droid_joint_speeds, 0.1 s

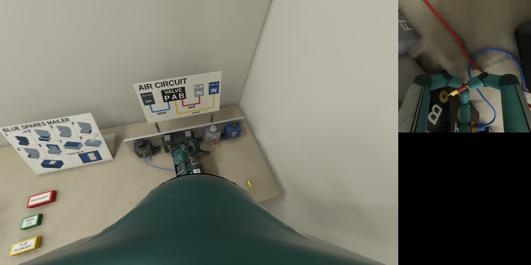R joints -15 4 83 -42 -59 -100, 493 44 826, 24 6 -97, -66 74 -12, 12, tips 0 -14 137, 13 8 133, -12 7 136. Torso joints 792. Base. Camera 99 -1 1673, 53 0 -85, -1 -100 0

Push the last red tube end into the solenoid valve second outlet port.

[-0.02, 0.04, -0.07, -0.03, 0.02, -0.02, 1.00, 0.000, 0.000, 0.000, 0.000, 0.000, 0.000, 0.000, 0.000, 0.000, 0.000, 0.000, 0.000, 0.00]
